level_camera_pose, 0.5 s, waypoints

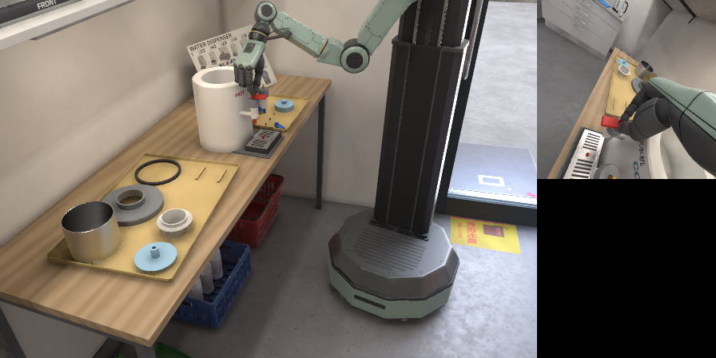R -76 636 1532, 0 100 -3, -55 -2 -84, 0, tips 20 45 148, 22 67 150, 8 52 90, -13 48 80. Base. Camera 1683, -2 55 83, 100 4 0
R481659633500600497445498416000t500500500i500500500m500500500r500500500 B500500500

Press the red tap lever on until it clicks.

R481660633500600497438498421000i499504501m500500499
